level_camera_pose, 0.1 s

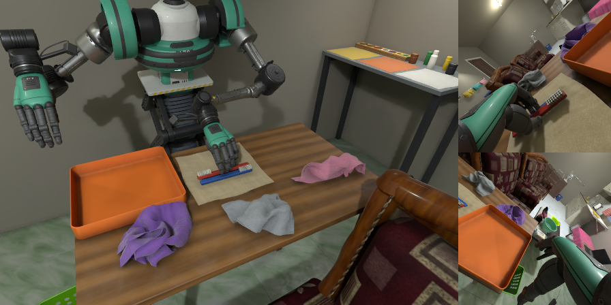R -436 349 610, 0 100 0, 46 0 -89, 96, tips 15 -12 123, 21 106 124, 4 106 125, -13 107 122, -28 104 102. L -20 516 671, 23 93 -30, -34 36 87, 11, tips 15 -34 124, 21 -60 126, 4 -59 125, -12 -55 121, -28 -56 109. Base. Camera 541, 0 56 83, 100 -1 0
R391587402500600500546500411096t500500500i500500500m500500500r500500500l500500500 L495629418523593470466536587011t500500500i500500500m500500500r500500500l500500500 B500500500

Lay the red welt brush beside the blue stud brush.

L495629418523593471466536587000t501491498i500505498m500504499r500501500l501500500
